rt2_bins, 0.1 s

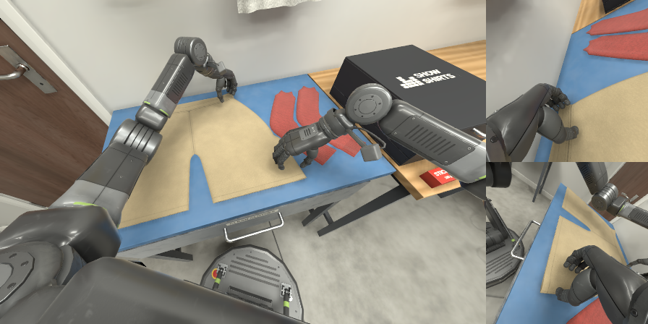R 423 -39 197, 0 0 -100, -26 97 0, 45, tips 15 17 124, 21 77 125, 4 78 125, -12 79 122, -28 80 109. L 702 252 198, 0 0 -100, -91 42 0, 47, tips 15 -16 125, 21 -78 125, 4 -78 125, -12 -79 121, -27 -80 109. Base. Head 15 48. Camera 144 21 603, 52 17 -83, 26 -97 -4

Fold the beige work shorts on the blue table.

0 128 128 125 128 128 128 131 128 128 128 128 128 128 128 128 128 128 128 128 128 128 128 128 128 126 128 128 128 130 128 128 128 128 128 128 128 128 128 128 128 128 128 128 128 128 128 128 128 128
